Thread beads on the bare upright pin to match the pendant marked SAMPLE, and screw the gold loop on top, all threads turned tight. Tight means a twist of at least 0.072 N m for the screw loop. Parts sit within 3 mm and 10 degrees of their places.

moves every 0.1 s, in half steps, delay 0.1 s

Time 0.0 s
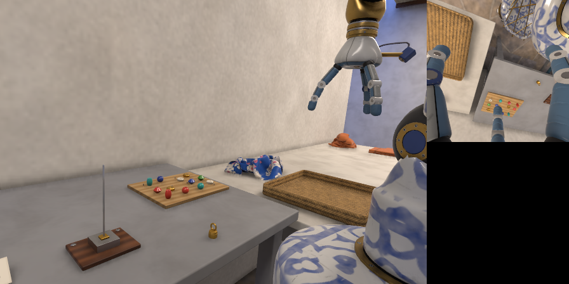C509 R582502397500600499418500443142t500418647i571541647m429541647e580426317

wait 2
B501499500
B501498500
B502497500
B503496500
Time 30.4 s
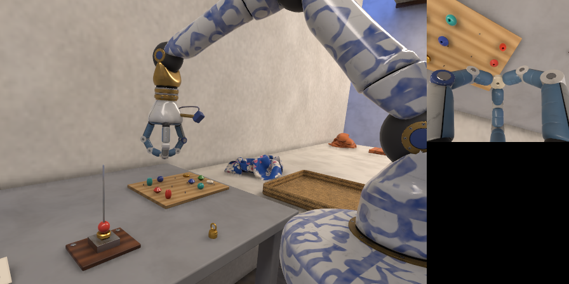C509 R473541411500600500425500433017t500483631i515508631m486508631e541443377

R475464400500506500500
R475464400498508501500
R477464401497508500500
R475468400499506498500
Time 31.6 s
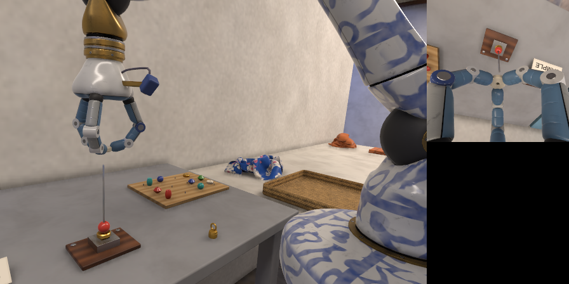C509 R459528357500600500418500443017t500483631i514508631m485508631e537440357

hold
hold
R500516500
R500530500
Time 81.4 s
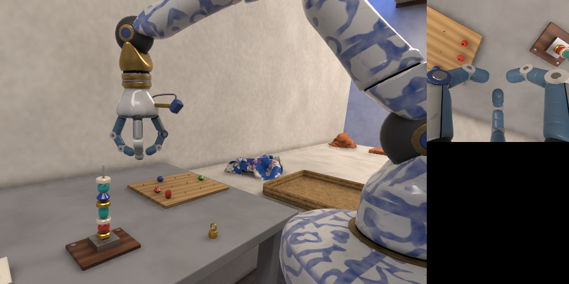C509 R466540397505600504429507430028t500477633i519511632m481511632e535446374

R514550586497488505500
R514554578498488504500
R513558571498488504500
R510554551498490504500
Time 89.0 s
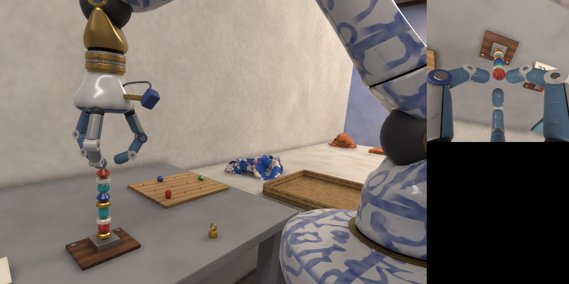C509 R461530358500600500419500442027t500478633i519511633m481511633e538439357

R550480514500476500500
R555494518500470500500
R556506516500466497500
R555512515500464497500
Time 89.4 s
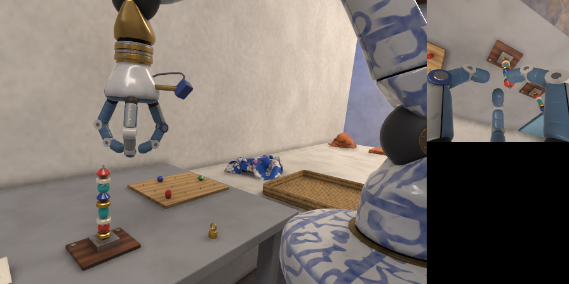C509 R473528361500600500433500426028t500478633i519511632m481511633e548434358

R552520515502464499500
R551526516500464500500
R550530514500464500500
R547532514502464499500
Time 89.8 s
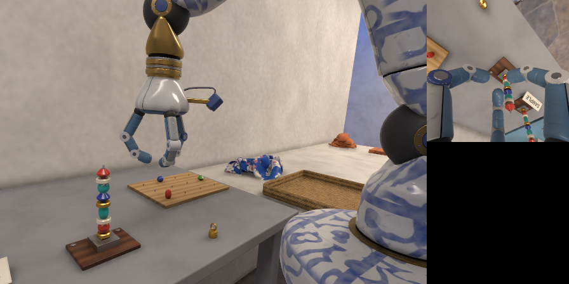C509 R485535364499600500459500409028t500478633i519511632m481511633e555431358

R546534512502464499500
R544536514502464499500
R544536514502464499500
R544536514500464500500
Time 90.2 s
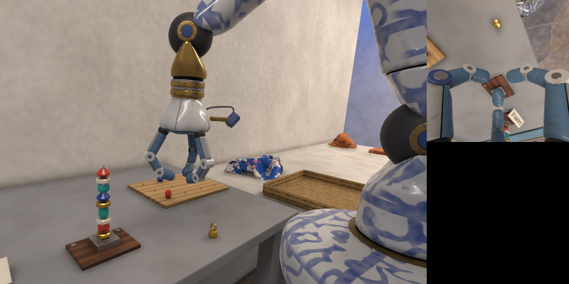C509 R495543367500600500486500401028t500478633i519511632m481511633e559430358

R546536512500466500500
R546538512502466499500
R541538513502464499500
R536540510500464500500
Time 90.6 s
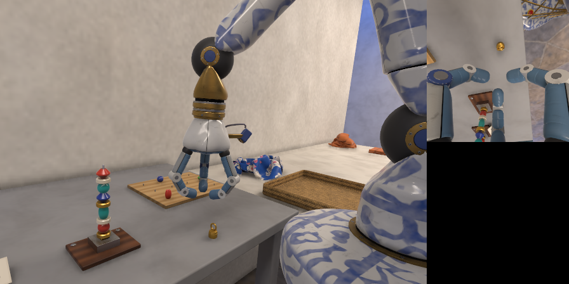C509 R504550370500600500510500400028t500478633i519511632m481511633e561429359

R527538509500466500500
R518534506502468499500
R510528503502476499500
R503522500500488500500
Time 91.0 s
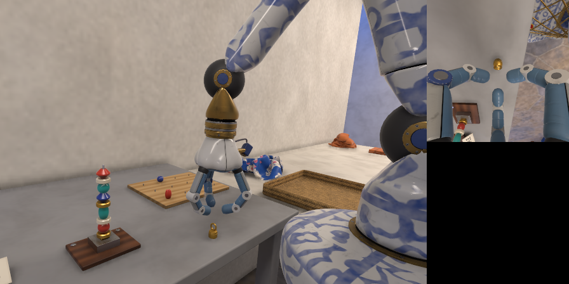C509 R508558371500600500533500405028t500478633i519511632m481511633e558431363

R501514502
hold
hold
hold
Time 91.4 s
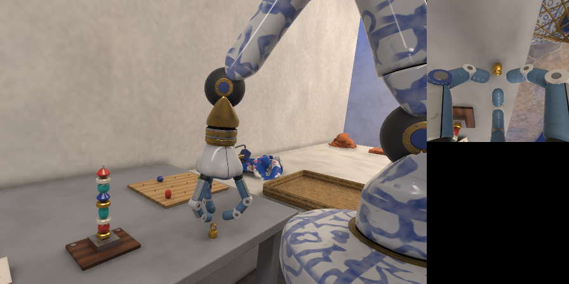C509 R508560371500600500534500406028t500478633i519511632m481511633e557431364

R500520500
R500540500
R498546501
R500538500
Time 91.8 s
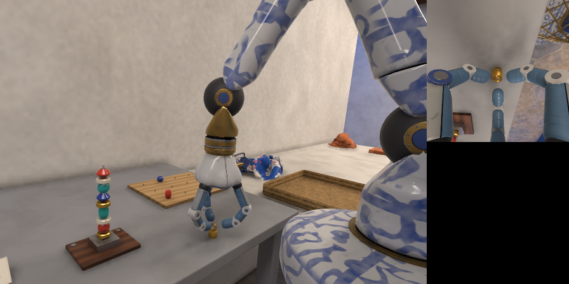C509 R508568371500600500534499406028t500478633i519511632m481511633e551434367

R500526500
R500514500
hold
hold
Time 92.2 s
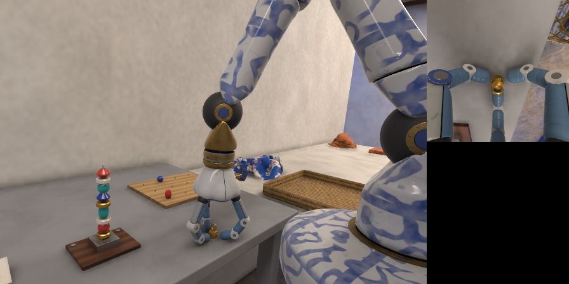C509 R508570371500600500534500406028t500478633i519511632m481511633e548436368

Rt500503500i498499500m502498500
Rt500505500i496498500m504497500
Rt500505500m504497500
Rt500504500i496498500m505498500
Rt500504500i496497500m505498500
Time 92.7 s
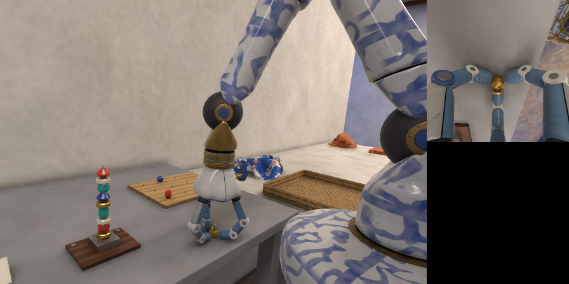C509 R508570371500600500534500406018t500484633i515509632m485508633e548436368

Rt500504500i496497500m505498500
Rt500499500i500499500m501499500
Rt500501498i497499497m503498497
Rt500503496i494497495m506496495
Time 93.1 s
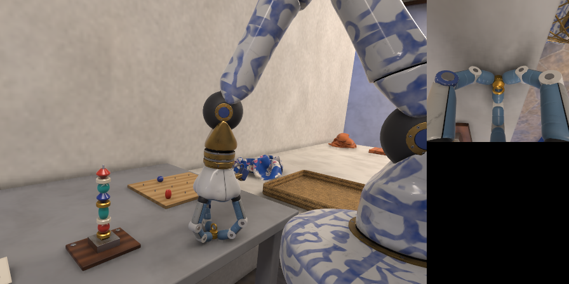C509 R508570371500600500534500406015t500484633i514508633m487508633e548436368

Rt500505496i492496495m507496494
R500498500i493497496
R500490500t500504498i494497497m506497496
R501480502500498500500
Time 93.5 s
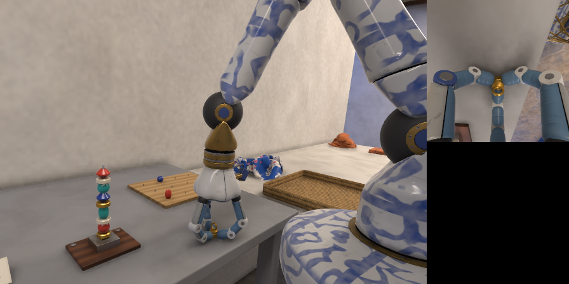C509 R508570371500600500534500406013t500485631i513507631m488507632e549436368

R501466502500488500500
R499452498500478500500
R492438496500470500500
R482432494500464500500
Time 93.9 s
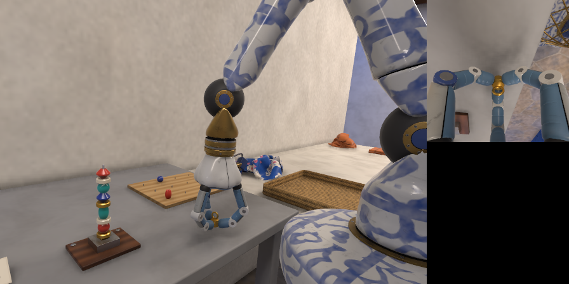C509 R507559371500600500547500412013t500485632i513507632m488507632e557432365

R467436490500462500500
R453442486499462498500
R445448482499462498500
R445450482500460500500
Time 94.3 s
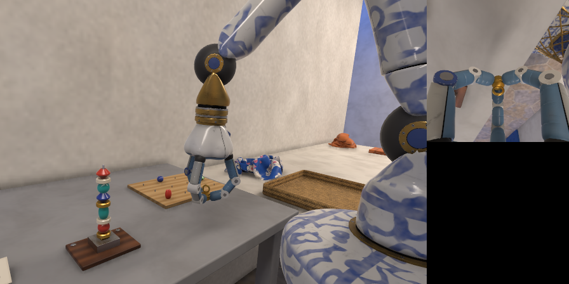C509 R498546368500600500571500429013t500485631i513507632m488507632e560430363

R445450482500460500500
R444450484500462500500
R444450484500462500500
R441452483500464500500
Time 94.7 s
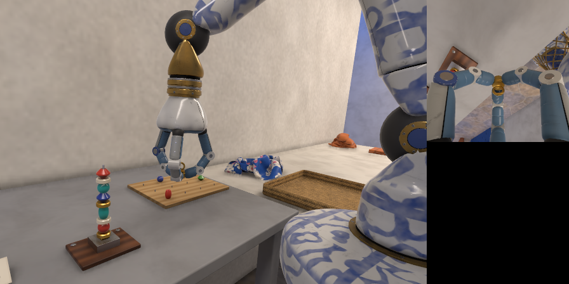C509 R487537365500600500587500450013t500485631i513507632m488507632e556432364

R439458482500464500500
R435466480498462501500
R433474479498462501500e452524510
R431484481501464502500
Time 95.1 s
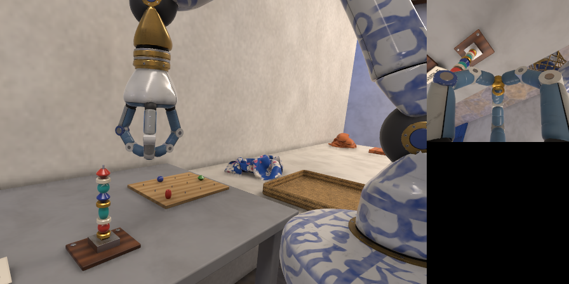C509 R473528361500600500597500477013t500485631i513507632m488507632e547436367

R438492483501468502500
R450498486498474501500i493497496
R467504490498486501500
R481508495501496502500
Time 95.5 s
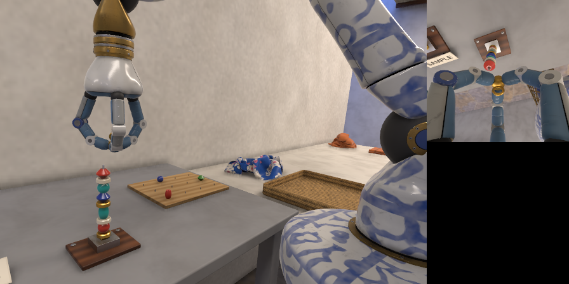C509 R461527357501600500600499499013t500485632i513507632m488507632e538442369

R492506496
R499502498
hold
hold
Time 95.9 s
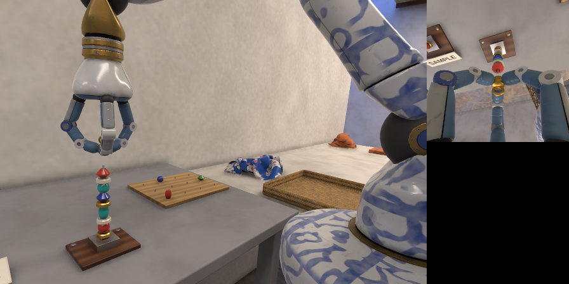C509 R459528357500600500600500499013t500485632i513507632m488507632e537443369

R500514500
R500528497
R500528497
R500518500
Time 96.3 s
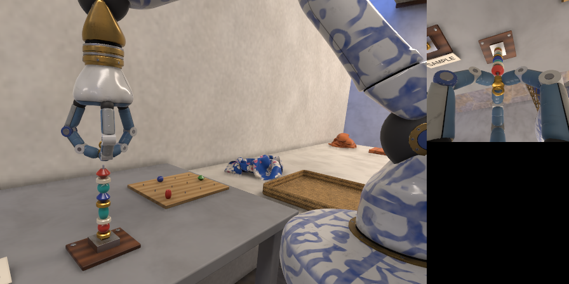C509 R459532357500600500600500499013t500485632i513507632m488507632e535444369

R501512502
R500508500
hold
hold
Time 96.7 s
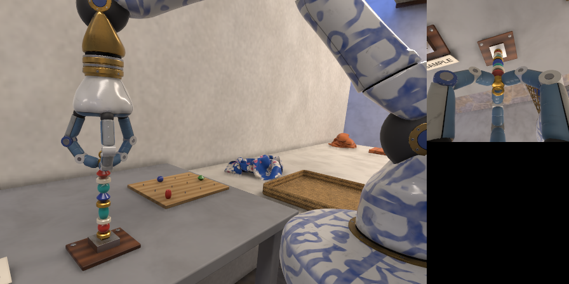C509 R459534357500600500600500499013t500485632i513507632m488507632e535444370

hold
R500500500498546501500
R500500500498592501500
R500502500499606498500
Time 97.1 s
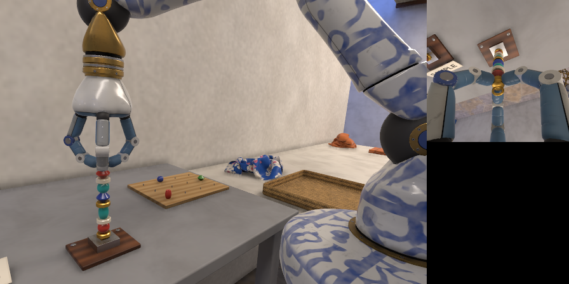C509 R459534357500600500590500457013t500485632i513507632m488507632e535443367

R500500500499608498500
R500500500500610500500
R500500500500610500500
R500500500499610498500
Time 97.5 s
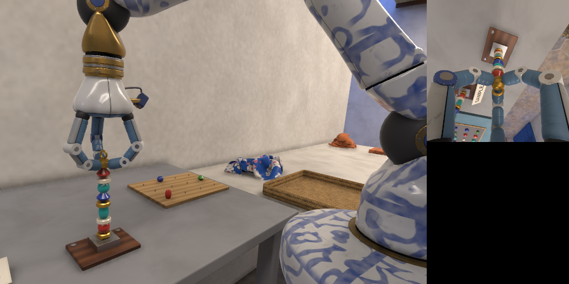C509 R459534357500600500538500408013t500485631i513507631m488507632e535442362

R500502500499610498500
R500502500500608500500i493497495m505496497
R500500500500608500500
R500500500497608500500
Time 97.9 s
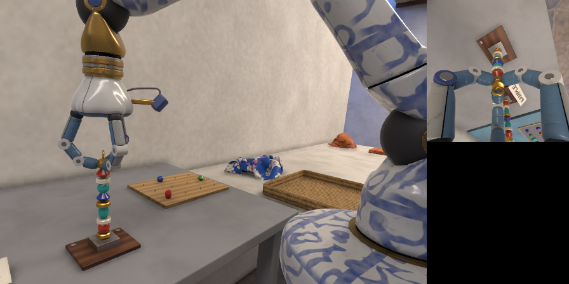C509 R459534357500600500457500410013t500485631i513507631m487506632e535441358

R499502498497610500500
R502502499499610498500
R500500500500608500500
R500500500500608500500e499500473
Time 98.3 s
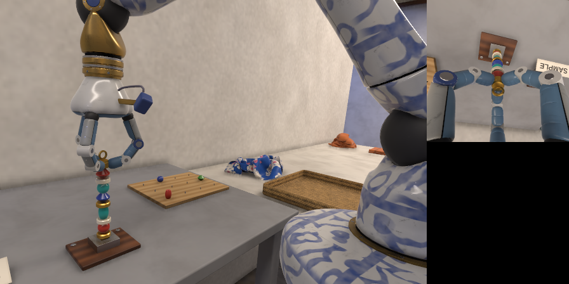C509 R459534357500600500404500471013t500485631i513507631m487506632e535441354

R500502500497610500500
R500500500497610500500
R500500500499608498500
R499502498499608498500
